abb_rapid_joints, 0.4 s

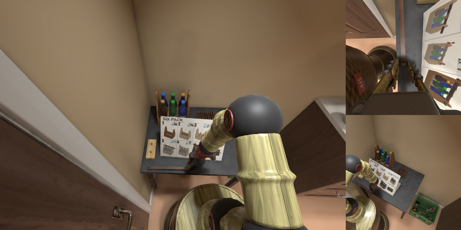R joints 8 -12 72 107 49 17 -135, 338 17 835, 4 21 -98, 98 -20 0, 30. Torso joints 279. Base. Camera 48 178 1763, 60 -11 -79, -18 -98 0
MoveAbsJ [8.4,-11.5,72.3,107.3,48.9,16.9,-134.6], vmax, fine, tool0;
g_MoveTo 30.0;
Set_torso [279.4];
Set_base [0.0,0.0,0.0];

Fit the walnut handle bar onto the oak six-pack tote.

MoveAbsJ [6.9,-11.0,79.3,100.9,52.7,16.2,-137.1], vmax, fine, tool0;
